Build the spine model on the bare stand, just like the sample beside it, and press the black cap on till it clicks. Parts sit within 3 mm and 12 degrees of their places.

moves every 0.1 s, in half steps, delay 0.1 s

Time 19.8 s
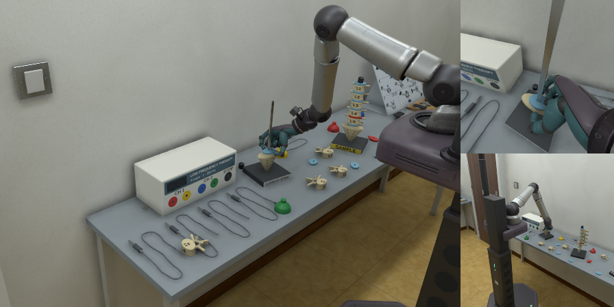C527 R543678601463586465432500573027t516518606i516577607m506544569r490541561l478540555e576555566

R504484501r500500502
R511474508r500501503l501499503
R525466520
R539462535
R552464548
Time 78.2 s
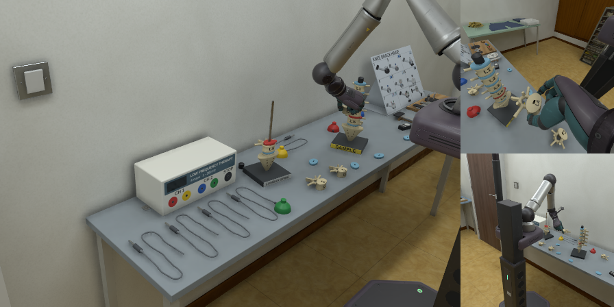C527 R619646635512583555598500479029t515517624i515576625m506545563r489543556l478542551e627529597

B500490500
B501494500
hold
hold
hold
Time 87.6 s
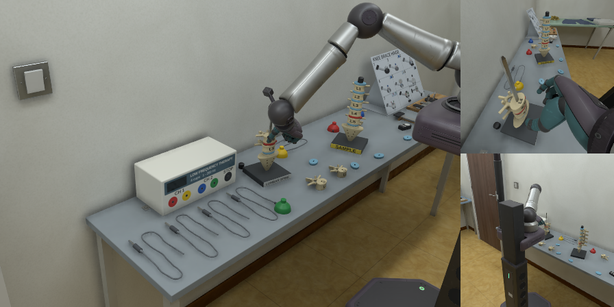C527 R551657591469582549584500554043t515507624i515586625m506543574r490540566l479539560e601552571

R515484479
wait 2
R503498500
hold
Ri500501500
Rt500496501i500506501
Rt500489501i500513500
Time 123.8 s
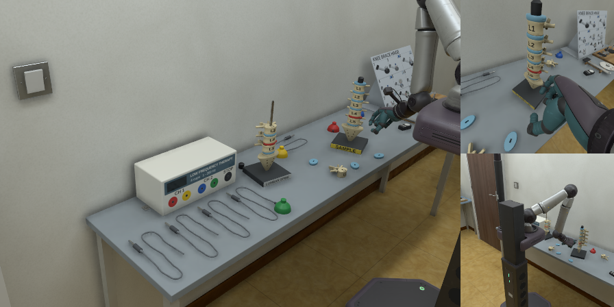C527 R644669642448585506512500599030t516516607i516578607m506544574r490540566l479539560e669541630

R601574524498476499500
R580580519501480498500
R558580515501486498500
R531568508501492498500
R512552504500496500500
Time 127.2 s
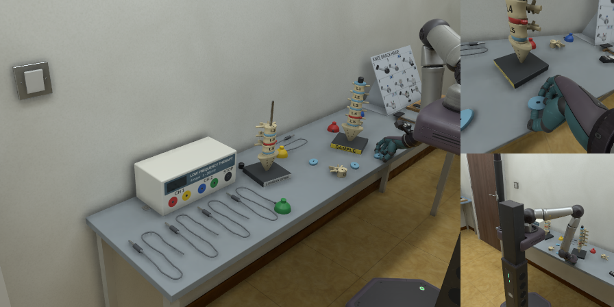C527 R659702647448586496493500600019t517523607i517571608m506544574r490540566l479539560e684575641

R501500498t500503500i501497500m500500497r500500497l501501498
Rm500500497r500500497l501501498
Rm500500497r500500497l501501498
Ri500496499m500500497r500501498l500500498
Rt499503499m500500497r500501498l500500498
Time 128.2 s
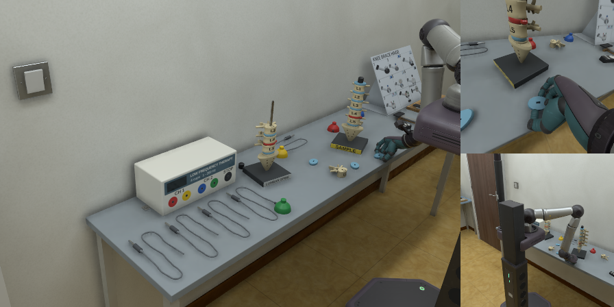C527 R659702647449586496493500600019t517523606i517569608m506544566r490541559l479540553e684574641

R489458492m500500502r500500501l500500501
R472444484
R452434478m500499502
R429430468
R414432462
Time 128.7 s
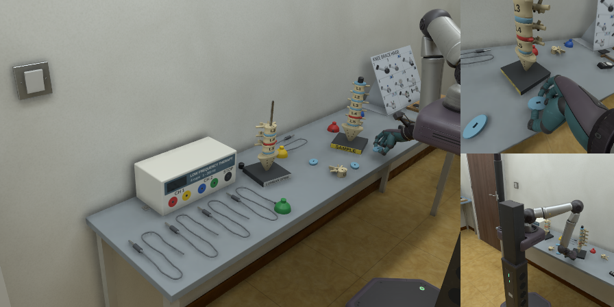C527 R656693646449586496493500600019t517523606i517569608m506544567r490541559l478540554e681565639

R403438457
R398442453
R396446452500498500500
R396446452
R398444453
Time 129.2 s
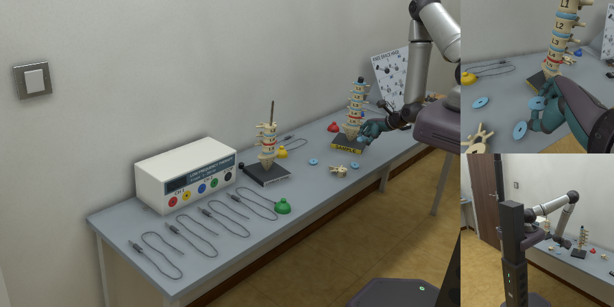C527 R633678636449586496493500600019t517523606i517569608m506544567r490541559l478540554e666551634

R398442453
R401438455499498502500
R403434457
R405430458
R407428457
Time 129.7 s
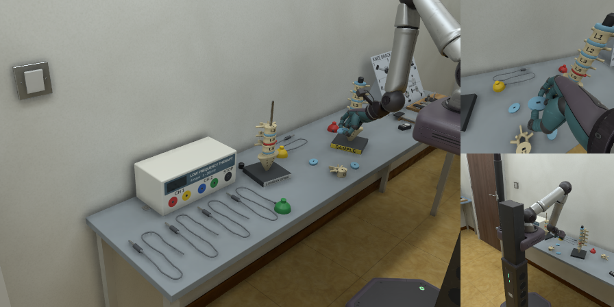C527 R610665626449586496492500600019t517523606i517569608m506544567r490541559l478540554e650538622

R409426459500498500500
R411422460
R412420461
R414418462
R413418464
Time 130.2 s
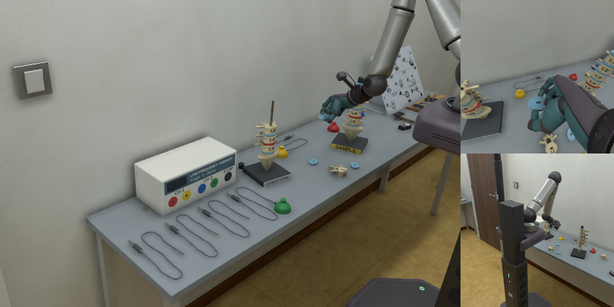C527 R589648617449586495491500600019t517523606i517569608m506544567r490541559l478540554e643521602

R413418464500498500500
R411420463
R411424463
R413434466
R421448472
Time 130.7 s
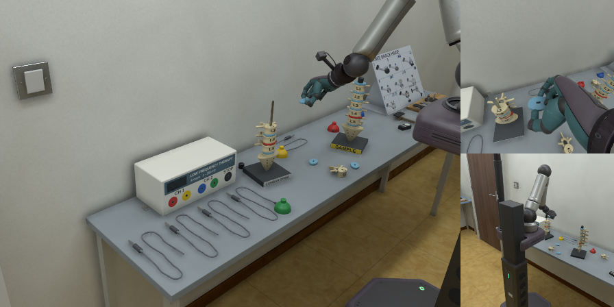C527 R569630609449586495490500600019t517523606i517569608m506544567r490541559l478540554e643511583

R436468483
R454484489
R474494496499500502500
hold
hold
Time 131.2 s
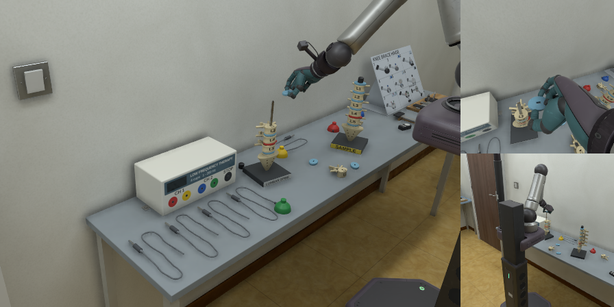C527 R555623605449586495490500600019t517523606i517569608m506544567r490541559l478540554e640511579

hold
Rt501502499m500500501r500500501l501500501
hold
R506498502
hold
R506498502
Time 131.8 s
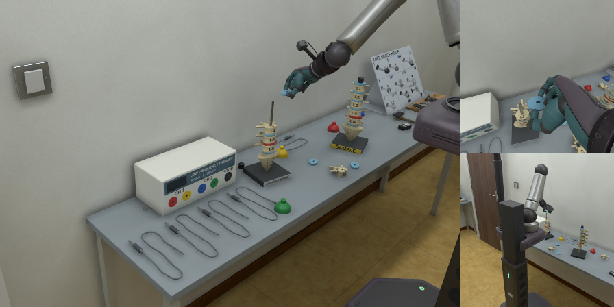C527 R554623605449586494490501600019t518523606i517569608m506544568r490541560l479540555e640511579

hold
hold
Rt499501499i500497499
hold
R496500499
R482500497500498500500
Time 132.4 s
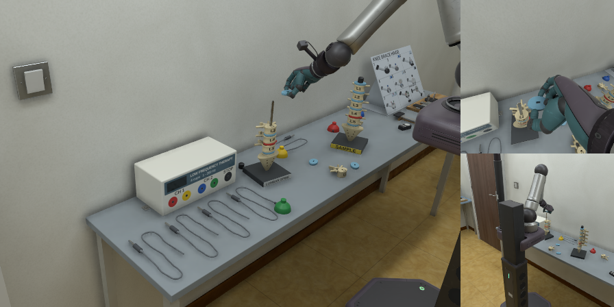C527 R554623605449586494490501600019t518523606i517569608m506544568r490541560l479540555e640511579

R468502494
R454504491502496501500
R454508491502496501500
R460510493
R472510494500498500500
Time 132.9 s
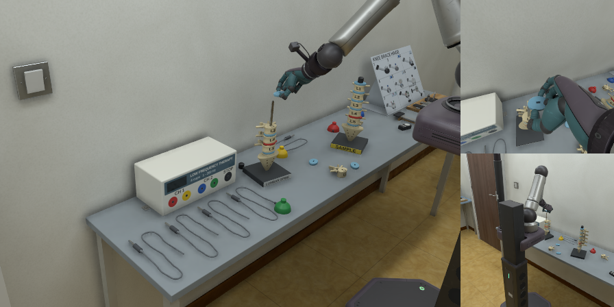C527 R546624604449586494488500599019t518523606i517569608m506544568r490541560l479540555e635514580

R485510497
R494510498
R500510500
R503508500
R503510500
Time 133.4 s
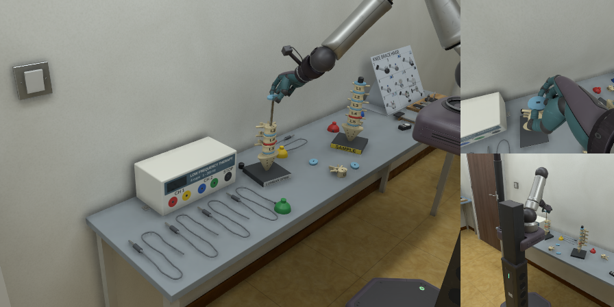C527 R542627603449586493487500599019t518523606i517569608m506544568r490541560l479540555e631517581

R503510500
R503512500
R503512500
R504516501
R503524500
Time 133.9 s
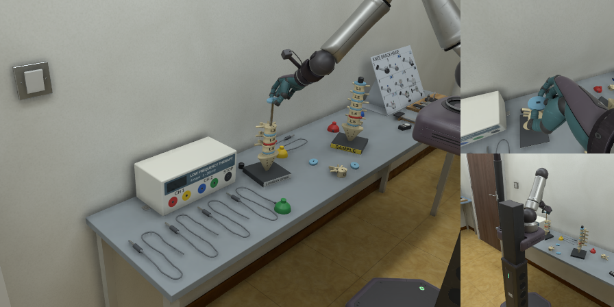C527 R542630603449586493487500599019t518523606i517569608m506544568r490541560l479540555e630518581

R503534500
R503546500
R503558500
R503564500
R503562500
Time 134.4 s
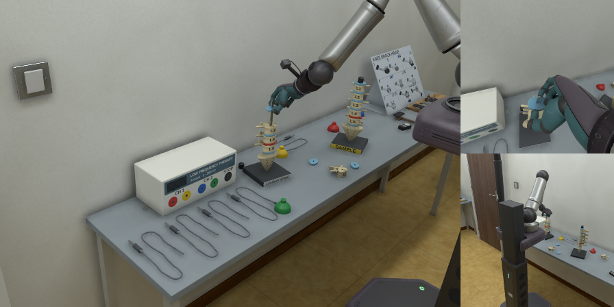C527 R542639603449586493487500599019t518523606i517569608m506544568r490541560l479540555e625524583

R504550501
R504538501
R504526501
R503516500
R503510500
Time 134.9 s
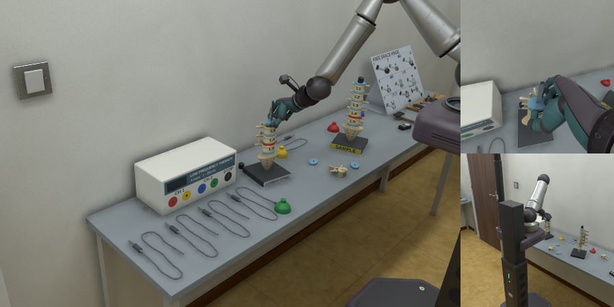C527 R542650603449586493487500599019t518523606i517569608m506544568r490541560l479540555e619531586

hold
hold
hold
Rt499501500
Ri500499500
Rt500499500i500501500
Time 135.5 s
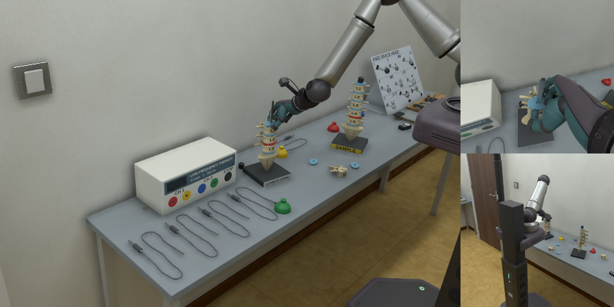C527 R542652603449586493487500599019t517523606i517569608m506544568r490541560l479540555e618532586

Rt500496500i500503500
Rt498494500i499505499
Rt499494500i499507499m500500503r500500502l500500502
Rt499497500i499505500m500500504r500499503l500499503
Rm500500504r500499504l500498503
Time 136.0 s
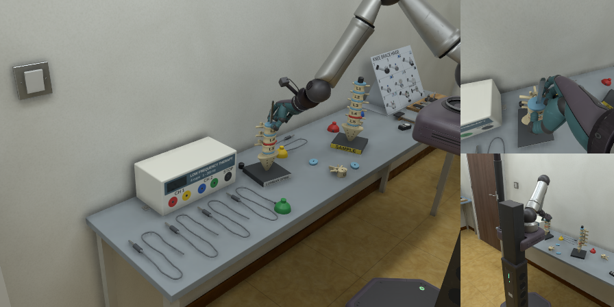C527 R542652603449586493487500599027t516517607i516575607m506544569r490541561l479540555e618532586

R504496501m500500503r500499503l500499503
R504488501m500500502r500500502
R509478501
R523468502r500500501
R541464505
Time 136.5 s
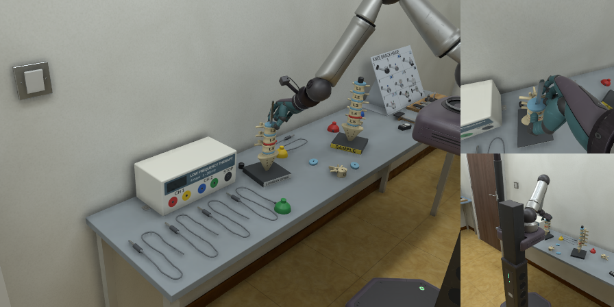C527 R542651603449586493487500599029t516517607i516577608m506544574r490540565l478539559e619531586

R561464507
R577468509
R579474510
R569480508
R544488505
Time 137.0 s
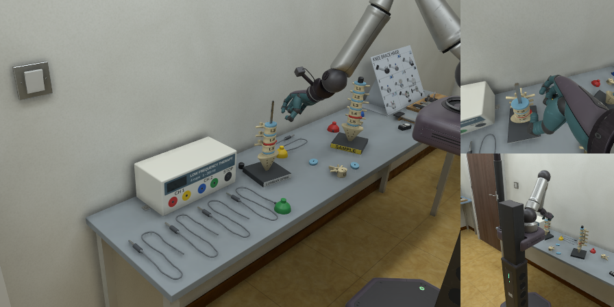C527 R556643605449586493487500599029t516517607i516577608m506544574r490540566l478539559e628522586

hold
R507498500
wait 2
Rt500500501i500500502
Rt502496508i499506510
Rt503487515i499517516
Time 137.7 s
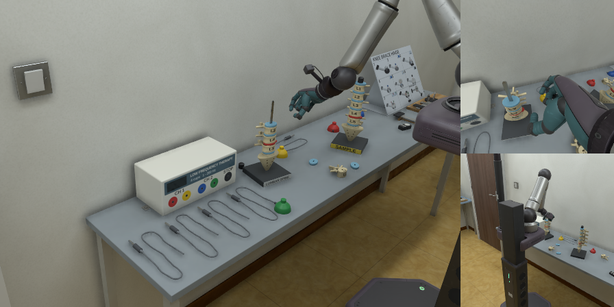C527 R561641605449586493487500599029t516516607i516578609m506544574r490540566l478539559e631520587

Rt498477515i499523513
Rt498477509i501517507
Rt499485502
Rt500494499i501504499
Rt499497499i500503499
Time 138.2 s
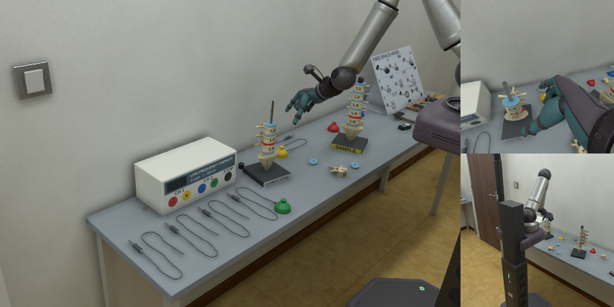C527 R561641605449586493487500599068t516490624i515603625m506544574r490540566l478539559e631520587

hold
hold
R517488500t500506501i500494501
R534476500t500517502i499483502
R560458499i499483501
R577444499501498498500t500513500i500487500
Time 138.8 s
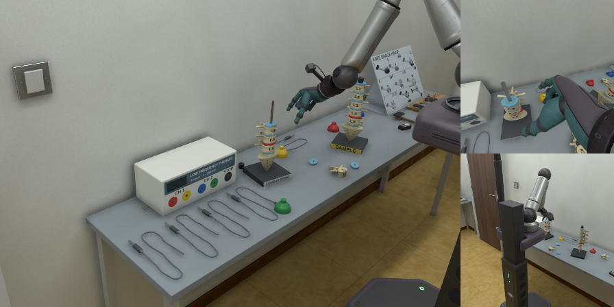C527 R563640605449586493487500599062t515494624i515598625m506544574r490540566l478539559e633518586

R592432500t500501500i500499500
R600426501500500497500t500507500i500493500m500500498r500500498l501500498
R609426507500500497500t500504500i500497500m500500501r500500501l501500500
R611428514t500509500i500492500m500500499r500500499l501500499
R613434525501500496500t500501500i500501500m500500501r500500501l500500501
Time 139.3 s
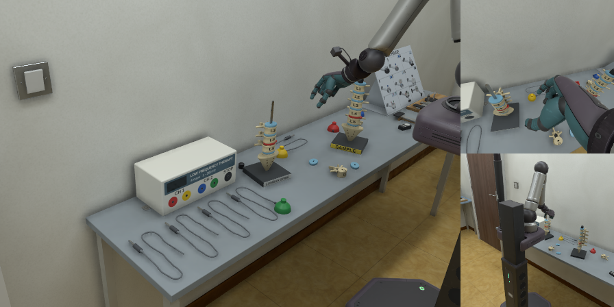C527 R583625605450586493487500599040t515508625i515584625m506544573r490540565l479539558e654504577

R610440536t500499500
R603452542m500500501
R590462546
R579472545500498497500
R561480542
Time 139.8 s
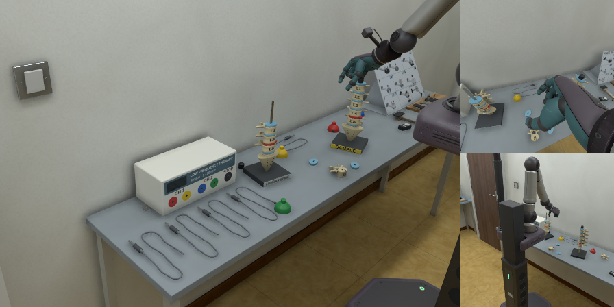C527 R606613613451587493487500599040t515509625i515584625m506544574r490540566l479539559e677496560

R550488536
R544490535501500498500
R542490533
R543490536501500498500
R545492543
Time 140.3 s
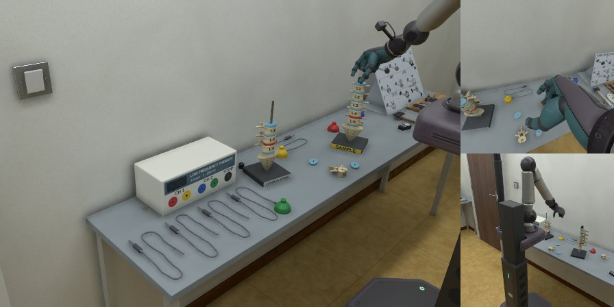C527 R618609622453588493486500599040t515509625i515584625m506544574r490540566l479539559e681496554

R548494550500500497500
R550496554500500497500
R559498565
R572498582501500498500
R582500594501498496500
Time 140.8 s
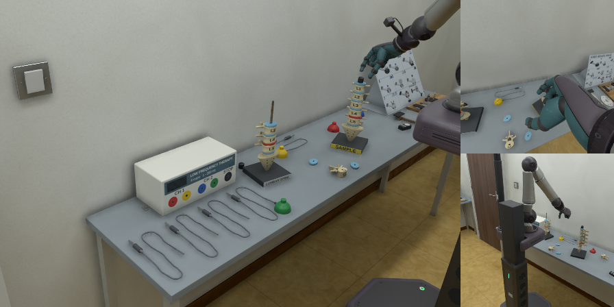C527 R629608633454588494486500599040t515509625i515584625m506544574r490540566l479539559e680496557

R586500600
R586504602501500496500
R584506603
R578514604501500496500
R571524606
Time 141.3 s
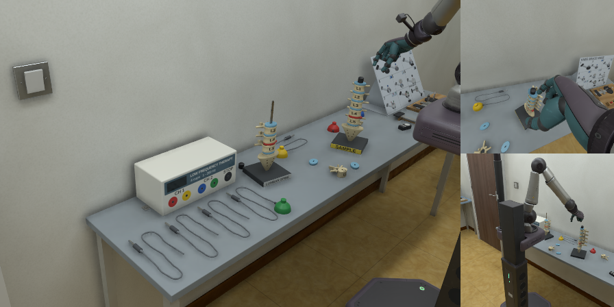C527 R647609656456590494486500599040t515509625i515584625m506544574r490540566l479539559e680498573

R563536607e514540604
R554548606502500497500e517548609
R544560603e517556609
R534572599e514564609
R522582595501500498500e512574605
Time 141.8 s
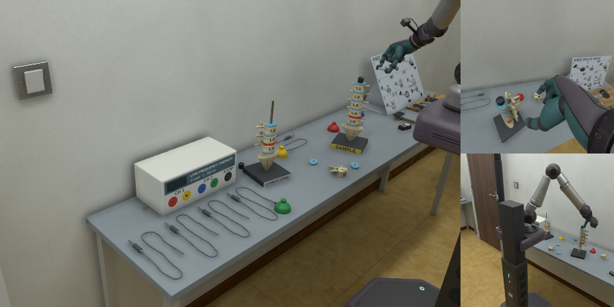C527 R660616678458590493485501599040t515509625i515584625m506544574r490540566l479539559e682507597

R514590589e511580600
R503594584501500498500e509586593
R496598581
R492602579502500497500
R491604577
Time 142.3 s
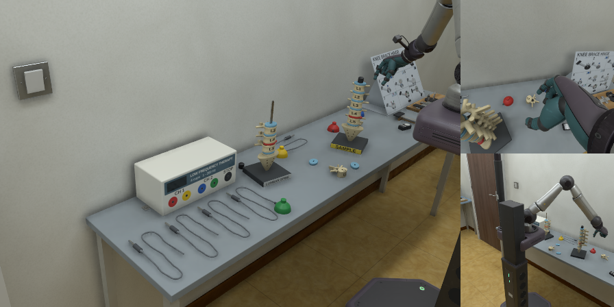C527 R664638701459591493485501599040t515509625i515584625m506544574r490540566l479539559e684526620

R490604575
R490604572
R488606568503502500500e496620554
R486610564e494626545
R484606553502502497500e493622537
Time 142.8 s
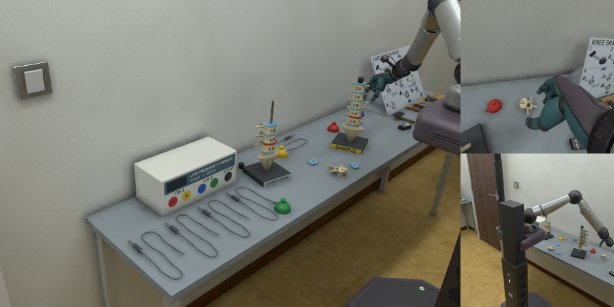C527 R663663718460592493484501599040t515509625i515584625m506544574r490540566l479539559e683552635

R483598540e490614527
R484580525e493592517
R487562511e493568510
R492536504
R496516499
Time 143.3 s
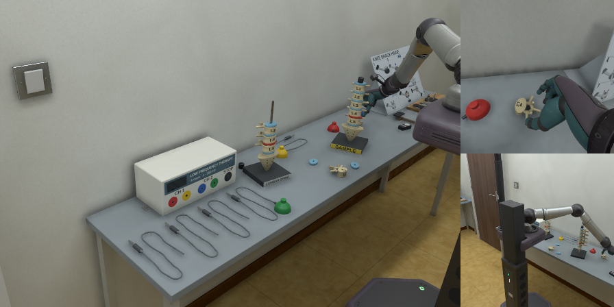C527 R660684727462592493485501599040t515509625i515584625m506544574r490540566l479539559e681575641

hold
hold
hold
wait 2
R498496496
R496496495
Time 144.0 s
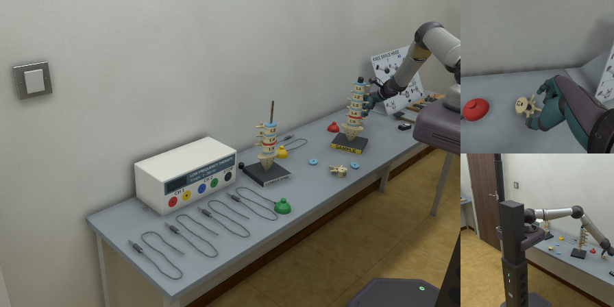C527 R659686727462592494485500599040t515509625i515584625m506544574r490540566l479539559e681577641

hold
hold
hold
R495508496
R486518495
R479532492500502500500
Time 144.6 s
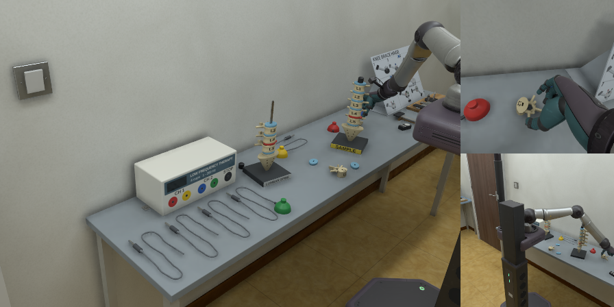C527 R658686727462592494485500599040t515509625i515584625m506544574r490540566l479539559e680577641

R473536493
R473536493502502501500
R475530494502502501500
R482522494
R486514495
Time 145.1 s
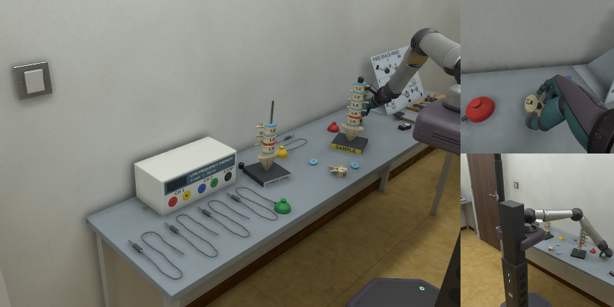C527 R653694726461592495486500599040t515509625i515584625m506544574r490540566l479539559e679583642

R492506497
R497502498
hold
Rt500505500i500494500
Rt500511500i500488500
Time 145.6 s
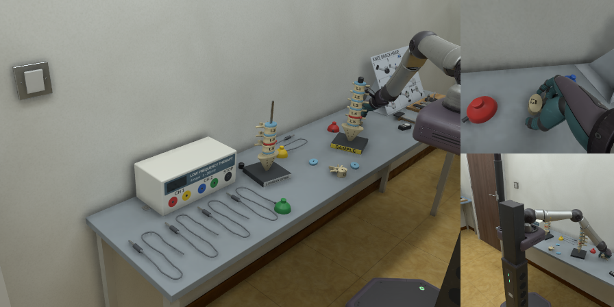C527 R651696726461592495487500599040t515509625i515584625m506544574r490540566l479539559e678585641

Rt500511500i500488500
Rt500510500i500488500
Rt500509500i500495500
Rt501501499i501496499
Rt501506498i502492498m500500498r500500498l500500498
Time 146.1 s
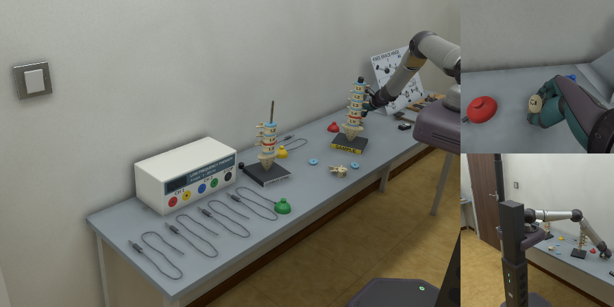C527 R651696726461592495487500599025t515519625i514573626m506544574r490540566l479539559e678585642

Rt501510497i502486497m500500497r500500497l501500497
Ri501488498m500500497
Rt501513498i501487498m500500497r500500497l501501497
Rm500500497r500500497
Rm500500497l500500498
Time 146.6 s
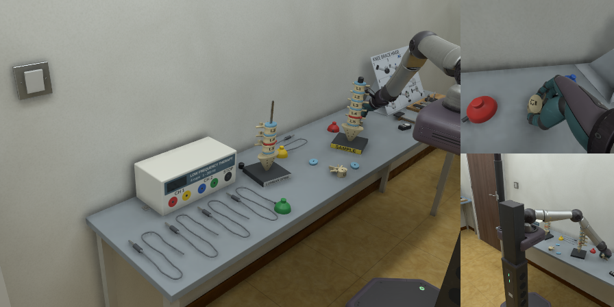C527 R651696726461592495487500599024t515519624i515572625m506544571r490540563l479539556e678585642

Rm500500497r500500497l500500498
hold
R500496497m500500497r500501497l500501498
R500490497
R500480497m500500497l500501498
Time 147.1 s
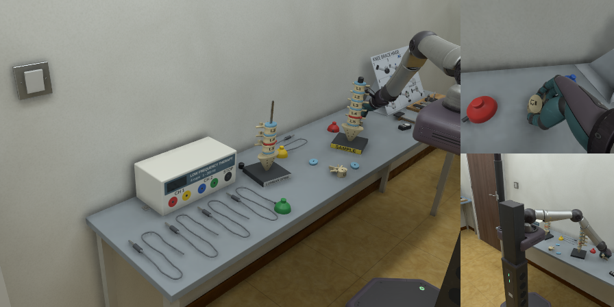C527 R651696726461592495487500599024t515519624i515571626m506544566r490540558l479540553e678585642

R500466497m500501498r499501499
R496450495500498500500
R490430490500494500500
R483408485500490500500m500501499r500501499l500501499e491418491
R478390479500488500500e489402485
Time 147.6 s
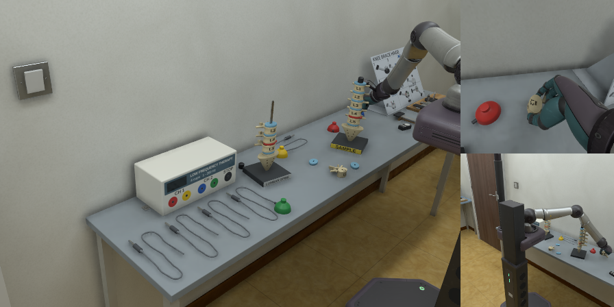C527 R650686725461592494485500599024t515519624i515571626m506545563r490541557l478541551e677577641

R473380473500484500500e484396478
R468376469500482500500e477396471
R466374468498480499500e475402467
R466376465498480499500
R464376464500478500500
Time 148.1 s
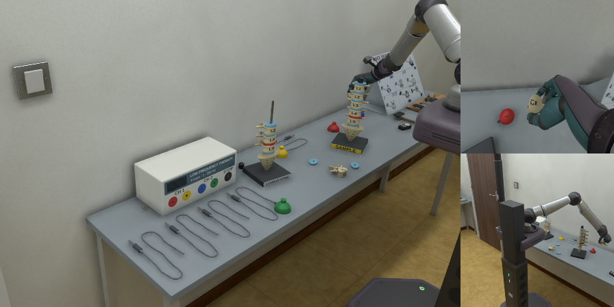C527 R644659719463592490473500596025t515519624i515571626m506545563r490542556l478542551e674554636

R463376463500478500500
R460378463500476500500
R457380461501476498500
R451386455500474500500e481436451
R442392448500472500500e484442451
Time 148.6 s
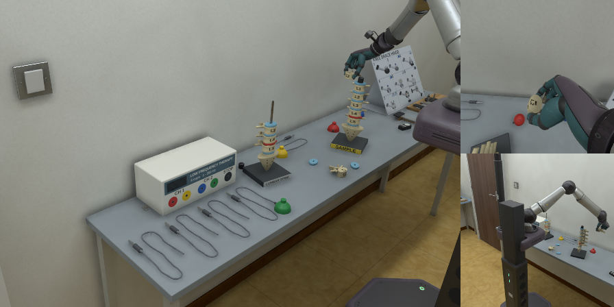C527 R635632711465592484456499590025t515519624i515571626m506545563r490542556l478542551e668535626

R435404440498468499500e482450453
R423416432500466500500e479456455
R418428426500464500500e478462459
R412444421500462500500e477468461
R407456417500462500500e475476467
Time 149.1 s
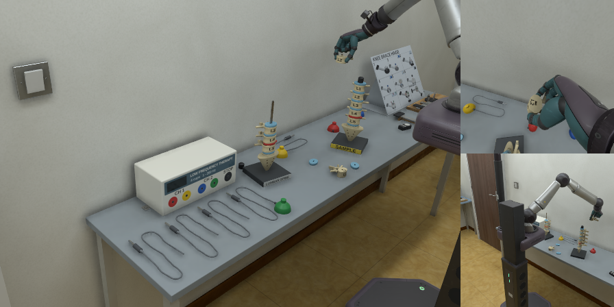C527 R618613696471593476435499576025t515519624i515571626m506545563r490542556l478542551e664523615

R405472413500462500500e474484471
R403484412500462500500e473490476
R401492411500462500500e470494480
R403496412500462500500e467498484
R401498411500462500500e465502487
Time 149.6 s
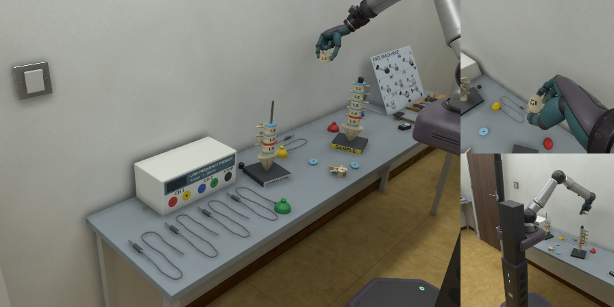C527 R597608677480593469415500553025t515519624i515571626m506545563r490542556l478542551e658519608

R403498412500462500500e462506487
R401498411502462501500e461510489
R401500411502462501500e458514489
R401502411502460501500e456518493
R401502411502460501500e449524495
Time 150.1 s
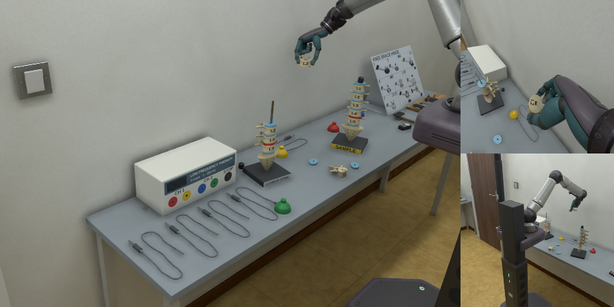C527 R574608657490593465403499525025t515519624i515571626m506545563r490542556l478542551e649520605

R403506412500458500500e445530497
R403510412500458500500e442538498
R406514415500456500500e440546501
R410516417502456501500e437552501
R416520419502456501500
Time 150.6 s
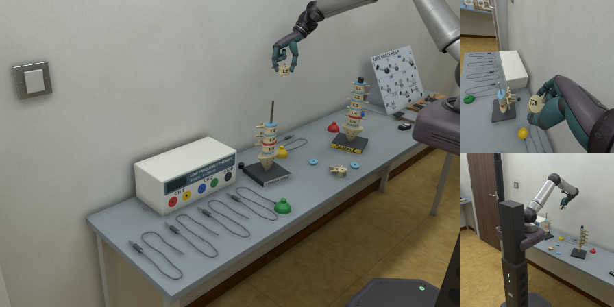C527 R552611637503593464400500492025t515519624i515571626m506545563r490542556l478542551e637527604

R424524420500456503500
R437524420500460503500
R453522421499468502500
R478516432500478500500
R497512446500488500500
